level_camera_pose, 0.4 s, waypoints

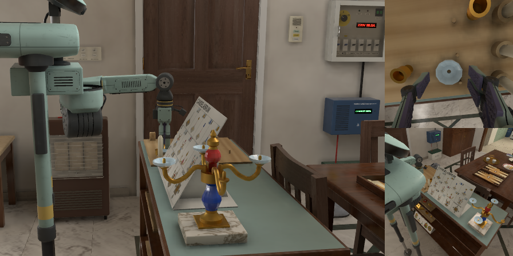R -103 461 1877, 0 100 0, 3 0 -100, 70. Base. Camera 515, 0 21 98, 100 -2 0
R474615719500600500503500400070 B500500500

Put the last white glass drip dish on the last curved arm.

R474621719500600500503500400070
